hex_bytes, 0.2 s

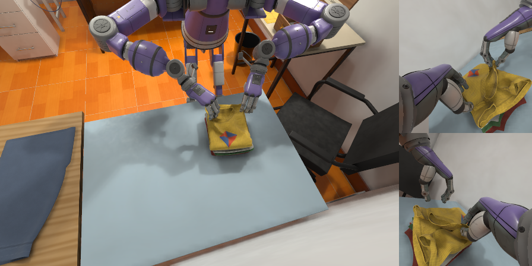R 80 631 441, 38 89 -26, 63 -45 -64, 3, tips 16 41 122, 21 58 124, 4 59 124, -13 56 122. L 208 628 477, -12 96 -26, 19 28 94, 34, tips 15 -22 124, 21 -72 125, 4 -72 126, -13 -72 122. Base. Camera 758, 3 88 48, 100 -4 0

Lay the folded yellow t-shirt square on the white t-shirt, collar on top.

800800800800800800FFF80080080080080080080080080080080080080F7FB87E7A77C3797A38800800800800800800800800800800800800800800800
